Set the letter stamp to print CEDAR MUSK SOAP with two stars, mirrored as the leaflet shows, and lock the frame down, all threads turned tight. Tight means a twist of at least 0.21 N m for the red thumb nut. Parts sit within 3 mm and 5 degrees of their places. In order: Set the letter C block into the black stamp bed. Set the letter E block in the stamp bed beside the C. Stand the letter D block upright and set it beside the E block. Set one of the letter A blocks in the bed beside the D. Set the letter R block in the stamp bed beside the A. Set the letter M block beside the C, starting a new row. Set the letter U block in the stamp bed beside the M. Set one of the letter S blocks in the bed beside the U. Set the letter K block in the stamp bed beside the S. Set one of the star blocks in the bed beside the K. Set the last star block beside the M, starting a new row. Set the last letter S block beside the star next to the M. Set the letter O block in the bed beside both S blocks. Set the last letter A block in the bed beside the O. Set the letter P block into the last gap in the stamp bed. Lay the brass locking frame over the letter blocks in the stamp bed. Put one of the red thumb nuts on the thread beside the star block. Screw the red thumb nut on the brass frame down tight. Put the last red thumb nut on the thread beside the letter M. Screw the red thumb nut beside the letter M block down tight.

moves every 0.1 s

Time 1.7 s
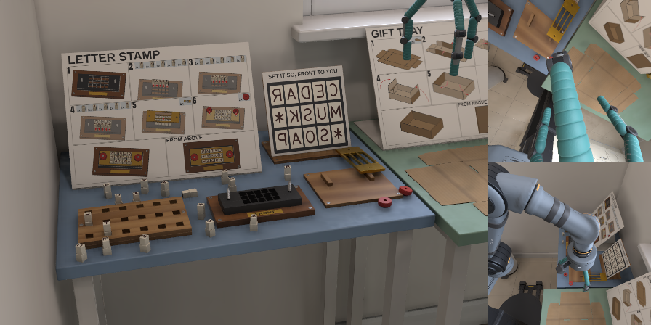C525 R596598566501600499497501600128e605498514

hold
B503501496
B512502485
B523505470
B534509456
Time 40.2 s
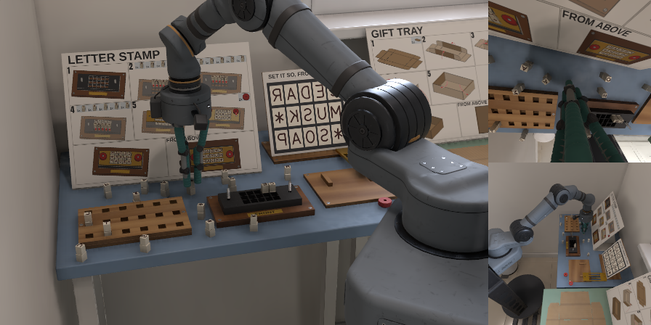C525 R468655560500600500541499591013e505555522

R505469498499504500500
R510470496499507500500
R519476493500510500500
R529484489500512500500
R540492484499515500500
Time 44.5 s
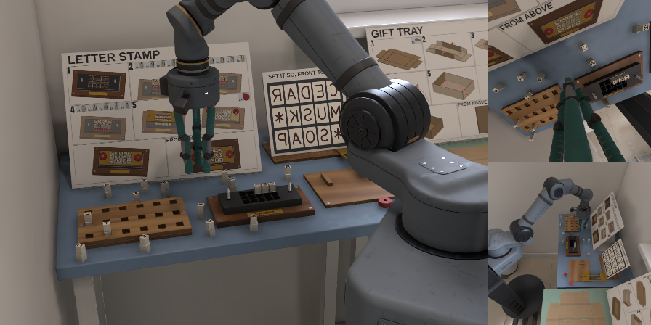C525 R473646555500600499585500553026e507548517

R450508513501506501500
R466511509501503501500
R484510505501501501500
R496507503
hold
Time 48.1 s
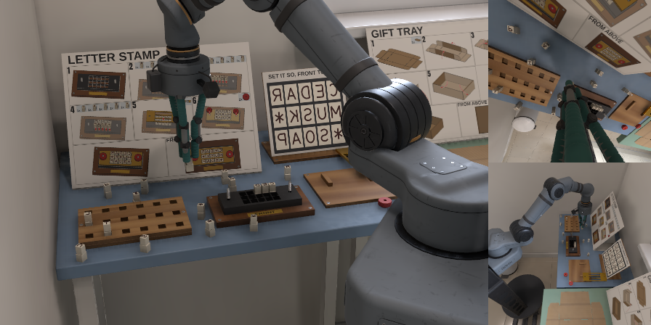C525 R468640556500600500513500599013e509546517

R526501491500456500500
R526500492499456500500e523488498
R527500492499456499500e523491499
R527500492500456499500
R528500491500456500500
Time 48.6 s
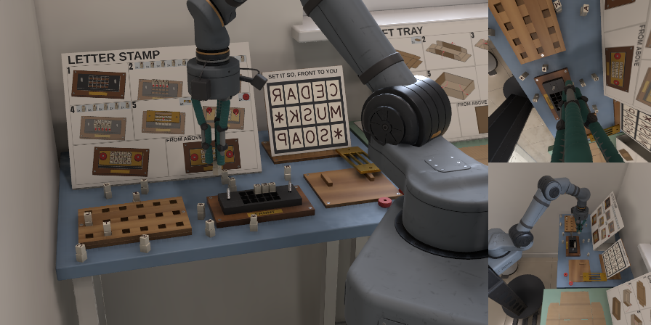C525 R483640552500600500436500576013e521539515

R531501490500456500500
R533504490499457500500
R529510491499465500500
R522515493500476499500
R512515496500488499500
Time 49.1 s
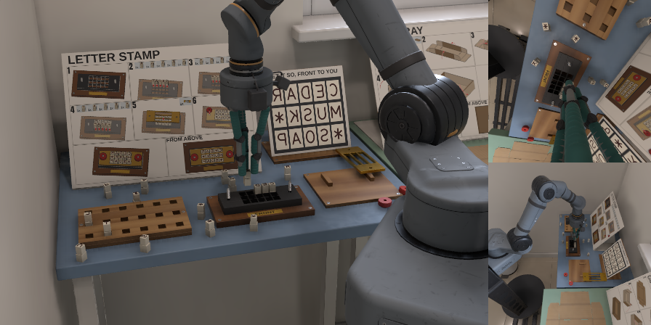C525 R499645547500600499401500516013e532535513

R504511499
hold
R500501500500500500500
hold
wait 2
R500502500
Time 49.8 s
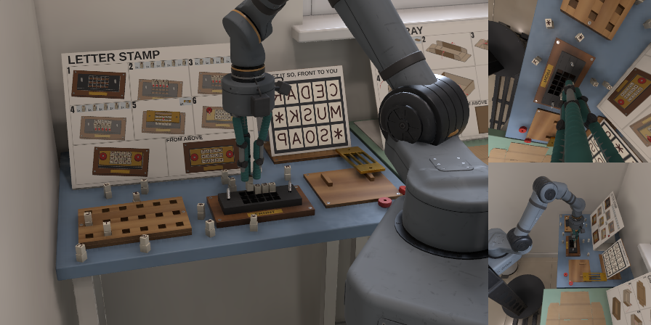C525 R499647547500600499401501515013e532536514

R500504501
R500505501
R500505500
R500505500
R500505500
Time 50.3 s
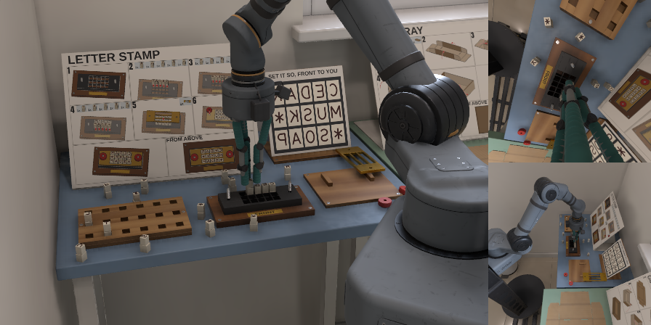C525 R499649547501600499401501515013e531537515

R500505500
R500505500
hold
R500501500
hold
hold
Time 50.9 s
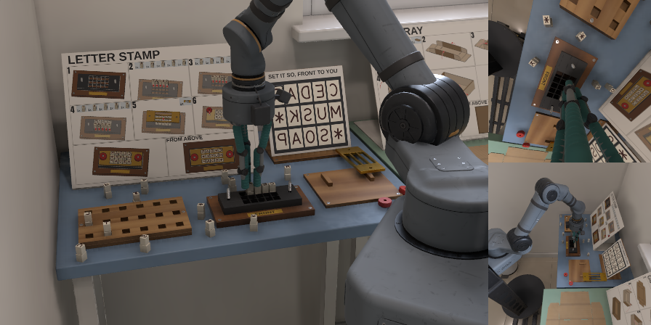C525 R499651547500600499401501515013e531538516

R500500500500500500512
hold
hold
hold
hold
hold
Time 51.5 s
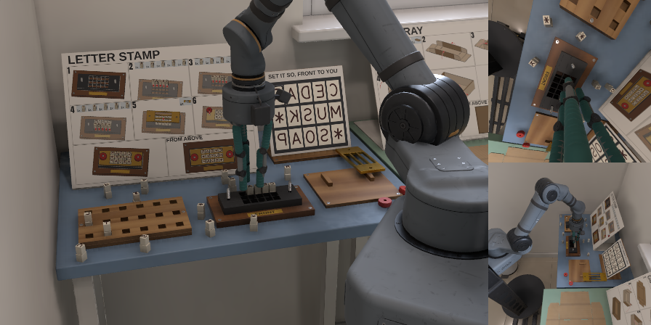C525 R499651547500600499401501515025e531538516

R501496501500502500500
R503489504500506500500
R509486512500516500500
R517490525500530500500
R523495533500540500500
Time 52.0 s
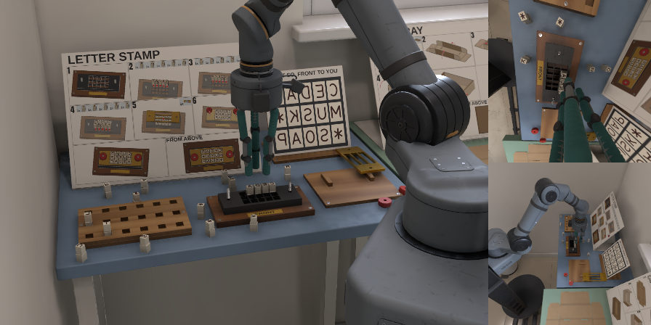C525 R505646555500600499411501546025e534536517

R524499534500544500500
R522500532500546500500
R522500532501546500500
R522503532501542500500
R522508531500536500500
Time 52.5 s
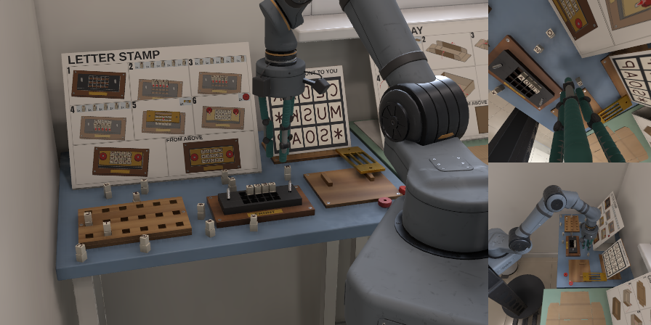C525 R517647572500600499474500597025e540540527

R517511524500525500500
R508511512501512500500
R502507503501504500500
R500503500
hold
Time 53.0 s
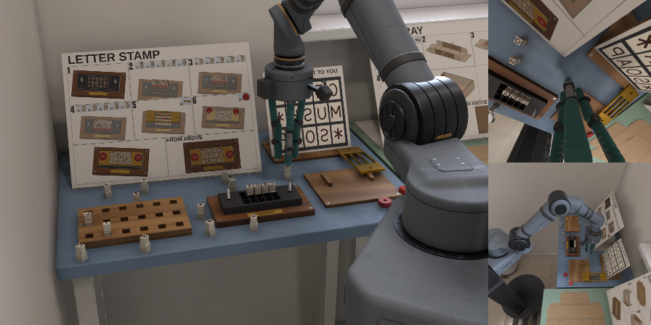C525 R520651577500600500492500600025e541544532

hold
hold
R500507499
R501513499500499500500
R501513500
R501509500
